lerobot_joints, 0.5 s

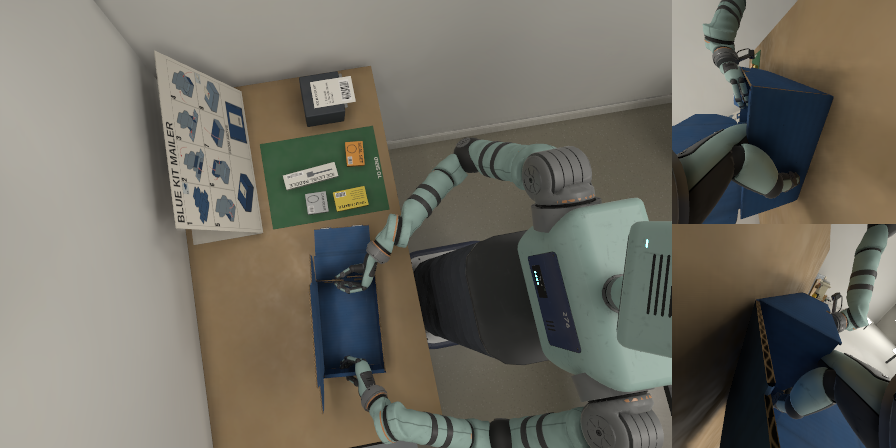R joints 8 30 -28 112 37 -30 -68, 480 -120 56, 93 -2 -36, 3 100 3, 0, tips 13 31 104, 18 43 106, 2 43 105. L joints 23 18 -15 96 74 -81 -60, 503 107 23, 56 -5 -83, 10 100 1, 5, tips 12 -29 104, 18 -46 104, 3 -47 105. Torso joints 313. Base. Camera 516 -92 1209, -5 -15 -99, -98 18 2
{"right_j1.pos": 8.5, "right_j2.pos": 30.2, "right_j3.pos": -28.2, "right_j4.pos": 112.4, "right_j5.pos": 36.8, "right_j6.pos": -30.2, "right_j7.pos": -67.6, "right_grip.pos": 0, "right_thumb_x.pos": 12.9, "right_thumb_y.pos": 30.8, "right_thumb_z.pos": 104.4, "right_index_x.pos": 17.7, "right_index_y.pos": 42.6, "right_index_z.pos": 105.6, "right_middle_x.pos": 1.9, "right_middle_y.pos": 43.3, "right_middle_z.pos": 104.9, "left_j1.pos": 23.5, "left_j2.pos": 18.4, "left_j3.pos": -15.5, "left_j4.pos": 96.5, "left_j5.pos": 73.8, "left_j6.pos": -81.0, "left_j7.pos": -59.9, "left_grip.pos": 6, "left_thumb_x.pos": 11.7, "left_thumb_y.pos": -29.0, "left_thumb_z.pos": 103.9, "left_index_x.pos": 17.5, "left_index_y.pos": -46.2, "left_index_z.pos": 104.2, "left_middle_x.pos": 3.2, "left_middle_y.pos": -46.6, "left_middle_z.pos": 105.1, "t1.pos": 313.0, "forward.pos": 0.0, "left.pos": 0.0, "turn_left.pos": 0.0}

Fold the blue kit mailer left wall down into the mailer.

{"right_j1.pos": 8.5, "right_j2.pos": 29.1, "right_j3.pos": -24.1, "right_j4.pos": 118.7, "right_j5.pos": 39.8, "right_j6.pos": -44.1, "right_j7.pos": -57.9, "right_grip.pos": 33, "right_thumb_x.pos": 12.9, "right_thumb_y.pos": 16.5, "right_thumb_z.pos": 103.8, "right_index_x.pos": 19.2, "right_index_y.pos": 61.6, "right_index_z.pos": 104.6, "right_middle_x.pos": 2.0, "right_middle_y.pos": 58.1, "right_middle_z.pos": 105.0, "left_j1.pos": 22.7, "left_j2.pos": 18.2, "left_j3.pos": -15.3, "left_j4.pos": 96.3, "left_j5.pos": 73.5, "left_j6.pos": -79.8, "left_j7.pos": -61.9, "left_grip.pos": 0, "left_thumb_x.pos": 14.1, "left_thumb_y.pos": -42.0, "left_thumb_z.pos": 99.3, "left_index_x.pos": 17.2, "left_index_y.pos": -39.8, "left_index_z.pos": 101.6, "left_middle_x.pos": 3.5, "left_middle_y.pos": -42.7, "left_middle_z.pos": 103.3, "t1.pos": 312.8, "forward.pos": 0.0, "left.pos": -0.1, "turn_left.pos": 0.0}
